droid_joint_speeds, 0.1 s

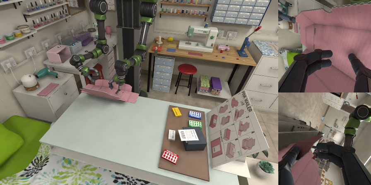R joints 20 -3 101 47 -95 -126, 439 -139 401, -8 98 -19, -51 12 85, 43, tips 0 -69 145, 12 -8 133, -12 -8 133. L joints -12 18 89 3 -106 -79, 557 17 374, -1 -68 -74, 2 74 -68, 41, tips 0 67 147, 12 8 133, -12 9 133. Torso joints 617. Base. Camera 1513 447 1156, -76 -15 -63, -21 98 2

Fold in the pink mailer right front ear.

[-0.35, 0.11, 0.05, -0.20, 0.15, 0.27, 0.65, 0.000, 0.000, 0.000, 0.000, 0.000, 0.000, 0.000, 0.000, 0.000, 0.00, 0.00, 0.00, 0.00, 0.00, 0.00, 0.50, 0.000, -0.016, 0.008, 0.000, 0.000, 0.000, 0.000, 0.000, 0.000, 0.000, 0.000, 0.000, 0.00]
